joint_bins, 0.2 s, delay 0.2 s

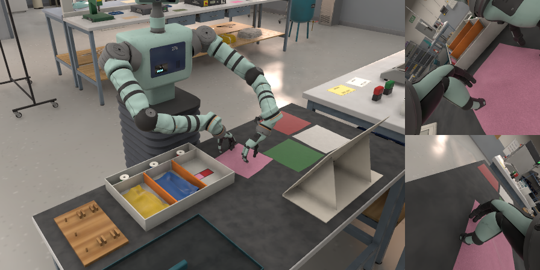R joints 58 18 -82 85 74 -47 3, 352 108 13, 1 0 -100, 4 100 0, 40, tips 13 13 104, 18 66 105, 3 66 105. L joints 53 35 -56 68 115 -71 -47, 503 109 44, 0 0 -100, 3 100 0, 40, tips 13 -13 104, 18 -65 105, 3 -65 106. Torso joints 316. Base. Camera 1305 -835 856, -66 56 -50, 65 76 0

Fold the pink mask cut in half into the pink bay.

128 128 128 128 128 128 129 126 128 128 128 128 128 128 128 128 128 128 128 128 128 128 128 128 125 128 128 128 128 128 128 128 128 128 128 128 128 128
